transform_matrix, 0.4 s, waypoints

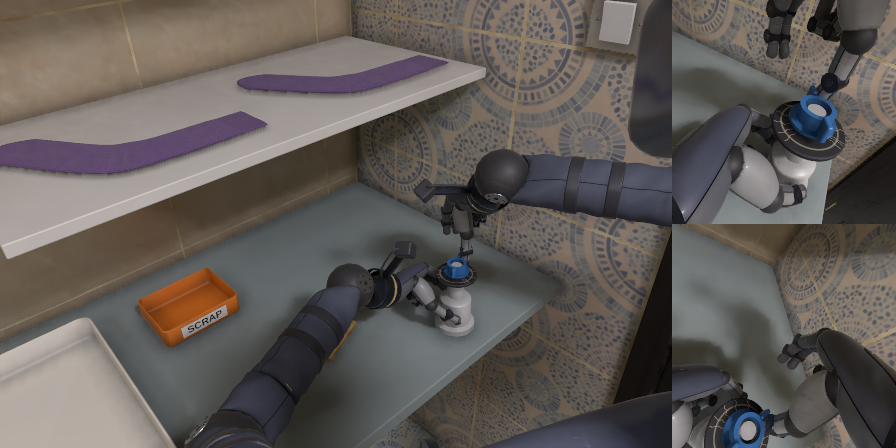R 686 -23 140, 8 1 -100, 100 4 8, 63, tips 13 5 124, 24 83 125, 6 84 125, -10 40 66, -22 39 59. L 633 -10 43, -17 -77 -62, -98 21 0, 46, tips 16 -11 124, 24 -72 126, 6 -73 125, -10 -42 56, -22 -42 51. Base. Camera -72 190 674, 84 0 -54, -4 -100 -5
right matrix: -0.045 0.996 0.080 0.686 0.999 0.045 0.005 -0.023 0.001 0.080 -0.997 0.140; gripper: 0.063; thumb: 0.013 0.005 0.124; index: 0.024 0.083 0.125; middle: 0.006 0.084 0.125; ring: -0.010 0.040 0.066; little: -0.022 0.039 0.059
left matrix: -0.130 -0.977 -0.168 0.633 -0.603 0.213 -0.769 -0.010 0.787 0.001 -0.617 0.043; gripper: 0.046; thumb: 0.016 -0.011 0.124; index: 0.024 -0.072 0.126; middle: 0.006 -0.073 0.125; ring: -0.010 -0.042 0.056; little: -0.022 -0.042 0.051
base: 0.000 0.000 0.000

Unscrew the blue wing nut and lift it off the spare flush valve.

right matrix: -0.044 0.995 0.090 0.658 0.999 0.043 0.006 0.013 0.003 0.090 -0.996 0.139; gripper: 0.057; thumb: 0.014 0.012 0.124; index: 0.024 0.082 0.125; little: -0.021 0.039 0.060
left matrix: -0.131 -0.976 -0.172 0.632 -0.602 0.216 -0.769 -0.010 0.788 0.003 -0.616 0.039; gripper: 0.031; thumb: 0.015 -0.045 0.116; index: 0.023 -0.057 0.122; middle: 0.005 -0.056 0.120; little: -0.021 -0.042 0.051
